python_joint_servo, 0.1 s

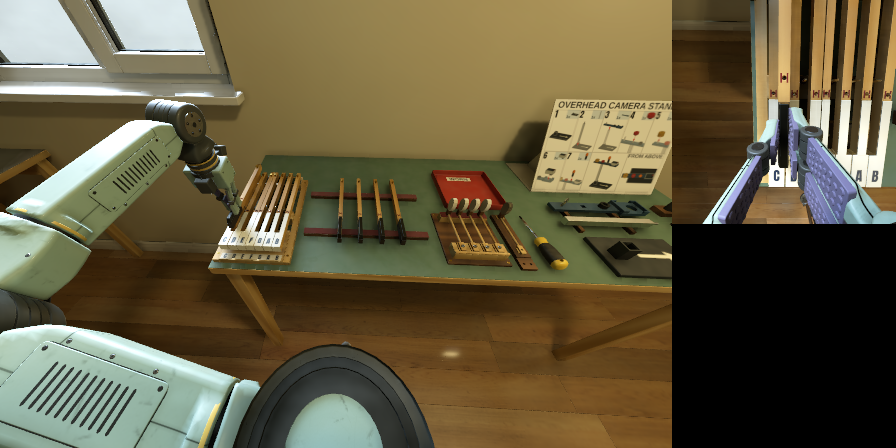R joints -83 102 80 96 78 88 -12, 702 274 105, 18 -2 -98, -6 -100 1, 9. Torso joints 567. Camera 236 -2 517, 69 -1 -73, -2 -100 0
arm.servo_j([-1.440, 1.786, 1.401, 1.683, 1.367, 1.529, -0.213])
arm.gripper.move(0.009)
torso.move(0.567)

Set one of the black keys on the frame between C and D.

arm.servo_j([-1.446, 1.780, 1.402, 1.696, 1.375, 1.518, -0.219])
arm.gripper.move(0.000)
